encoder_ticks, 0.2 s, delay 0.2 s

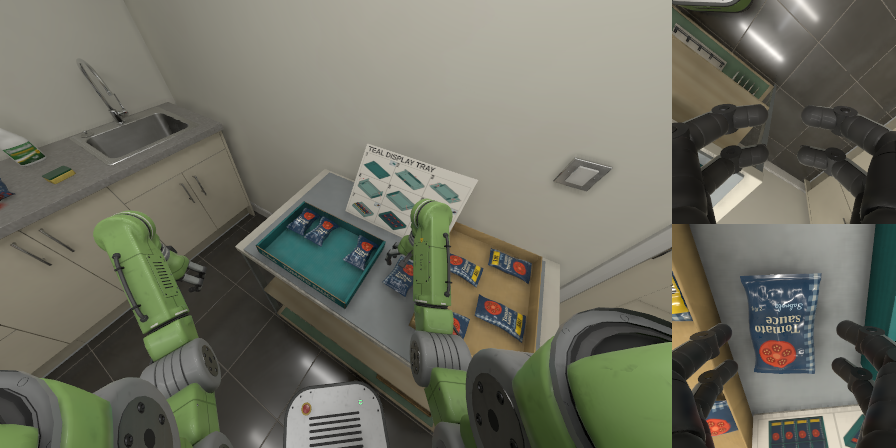R joints 12 -18 64 71 113 156 56, 458 -273 90, 0 0 -100, 71 71 0, 87, tips 18 -51 147, 18 52 146, -18 52 146, -18 -52 147. L joints 29 -15 74 59 105 165 -14, 435 394 135, 0 0 -100, 0 100 0, 24, tips 19 20 131, 18 -20 131, -18 -20 131, -18 19 130. Torso joints 755. Base. Camera 110 -6 748, 65 -6 -76, -9 -100 0
2179,1843,2773,2850,3331,3828,2687,87,18,-51,147,18,52,146,-18,52,146,-18,-52,147,2378,1874,2895,2722,3239,3926,1886,24,19,20,131,18,-20,131,-18,-20,131,-18,19,130,755,0,0,2048

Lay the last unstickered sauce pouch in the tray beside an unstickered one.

2191,1870,2698,2845,3440,3698,2784,87,18,-51,147,18,52,146,-18,53,147,-18,-52,147,2379,1868,2916,2707,3239,3926,1886,24,19,20,131,18,-20,131,-18,-20,131,-18,20,131,751,0,0,2048
